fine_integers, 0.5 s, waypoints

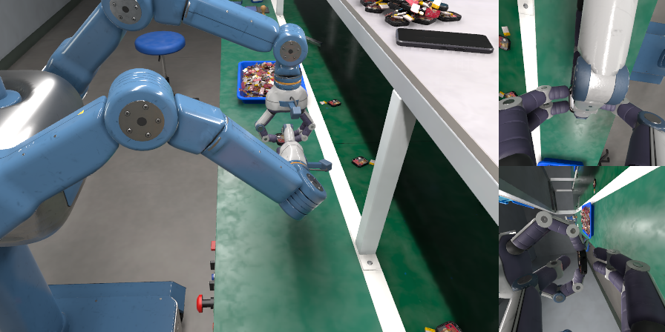R 621 100 936, 1 99 -17, 0 -17 -99, 33, tips 0 -26 146, 12 25 147, -12 25 147. L 620 115 928, 0 -1 -100, -100 -9 0, 33, tips 0 27 129, 12 -24 131, -12 -24 131. Camera 502 -649 1448, 4 79 -61, 100 -5 0
62074,9964,93582,-17430,7,-85,3349,0,-2600,14569,1151,2459,14669,-1151,2459,14669,62049,11513,92817,23194,-21126,122,3334,0,2671,12897,1151,-2378,13061,-1152,-2370,13079

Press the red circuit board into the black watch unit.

62065,9966,93557,-17429,9,-86,1847,0,-1680,14570,1152,1669,14674,-1152,1669,14674,62075,11505,92808,23194,-21125,123,1846,0,2111,12744,1151,-1842,12895,-1152,-1902,12881
